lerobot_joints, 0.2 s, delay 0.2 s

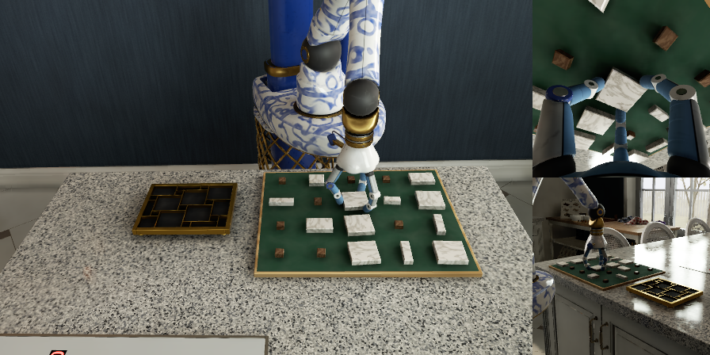R joints -6 29 -24 116 19 38 -103, 459 -94 27, 1 1 -100, 30 95 1, 59, tips 0 -35 146, 34 19 146, -34 18 147. Torso joints 523. Base. Camera 1227 -547 694, -79 25 -56, 33 94 -5
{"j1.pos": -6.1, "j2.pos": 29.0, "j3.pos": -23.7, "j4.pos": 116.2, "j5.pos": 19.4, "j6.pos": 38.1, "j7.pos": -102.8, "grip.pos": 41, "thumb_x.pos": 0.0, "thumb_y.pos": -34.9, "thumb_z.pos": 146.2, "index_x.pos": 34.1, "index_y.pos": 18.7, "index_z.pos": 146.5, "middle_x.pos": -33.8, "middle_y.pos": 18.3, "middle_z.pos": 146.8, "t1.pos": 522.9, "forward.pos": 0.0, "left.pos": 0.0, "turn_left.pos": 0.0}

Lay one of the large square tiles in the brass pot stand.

{"j1.pos": -6.4, "j2.pos": 28.2, "j3.pos": -24.1, "j4.pos": 116.1, "j5.pos": 18.8, "j6.pos": 39.0, "j7.pos": -102.3, "grip.pos": 31, "thumb_x.pos": 0.0, "thumb_y.pos": -26.4, "thumb_z.pos": 143.9, "index_x.pos": 18.1, "index_y.pos": 11.7, "index_z.pos": 142.5, "middle_x.pos": -16.8, "middle_y.pos": 11.3, "middle_z.pos": 141.8, "t1.pos": 523.0, "forward.pos": 0.2, "left.pos": -0.2, "turn_left.pos": 0.0}
